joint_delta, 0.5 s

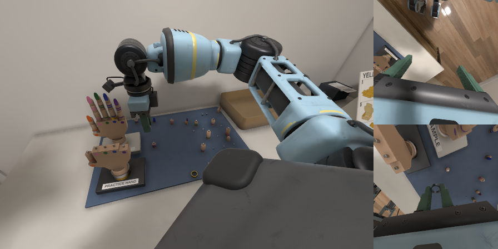R joints 134 53 -97 104 -80 93 7, 504 -284 168, -1 0 -100, 69 -72 0, 22. L joints 142 40 -61 119 130 -115 94, 322 173 367, 0 0 -100, 0 100 0, 110. Torso joints 374. Base. Head -52 40. Camera 178 -67 485, 47 -61 -64, -79 -61 0

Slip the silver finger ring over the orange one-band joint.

R504310523377532508535479 L499500500501499501500500
